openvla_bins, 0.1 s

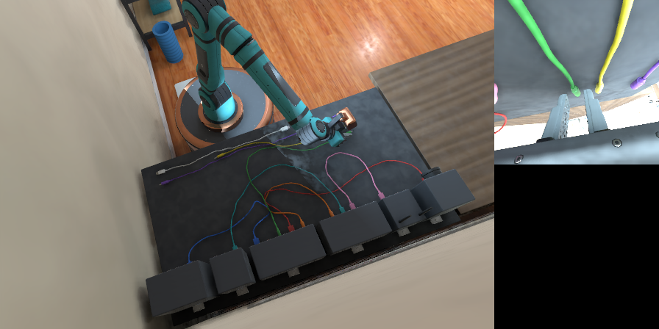R 400 -130 1217, 77 -5 63, -38 -84 39, 22. Camera 1133, -11 -38 -92

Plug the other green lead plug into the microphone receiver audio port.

128 128 128 128 128 128 50
